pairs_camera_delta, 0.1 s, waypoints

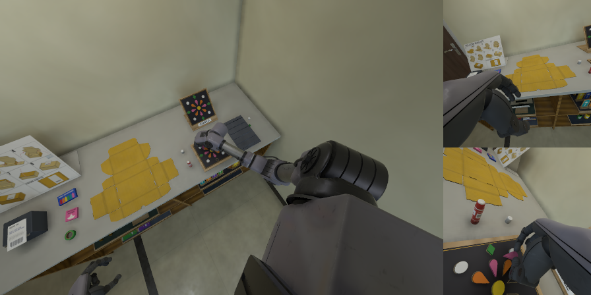R -117 -8 918, 0 42 91, -97 -23 11, 4, tips 15 31 109, 22 55 110, 5 45 63, -12 42 56, -28 40 51. L -383 427 514, 23 17 96, 76 58 -28, 50, tips 15 -14 124, 23 -79 125, 5 -79 125, -11 -41 66, -27 -38 59. Base. Head -60 65. Camera 1660, 0 -43 -90

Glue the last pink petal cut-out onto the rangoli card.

R: position x=+22 y=-19 z=+28 rotation rx=+0.1 ry=-0.2 rz=-0.2 grip=-4 thumb thumb_x=+1 thumb_y=+8 thumb_z=-3 index index_x=-1 index_y=-8 index_z=-5 middle middle_x=+0 middle_y=+0 middle_z=+0 ring ring_x=+0 ring_y=+0 ring_z=+0 little little_x=+0 little_y=+0 little_z=+0 | L: position x=+0 y=+0 z=+0 rotation rx=+0.5 ry=+0.4 rz=+0.0 grip=+1 thumb thumb_x=+0 thumb_y=+0 thumb_z=+0 index index_x=+0 index_y=+1 index_z=+0 middle middle_x=+0 middle_y=-1 middle_z=+0 ring ring_x=+0 ring_y=+1 ring_z=-1 little little_x=+0 little_y=+0 little_z=-1 | base forward=+0 left=+0 turn_left=+0.0
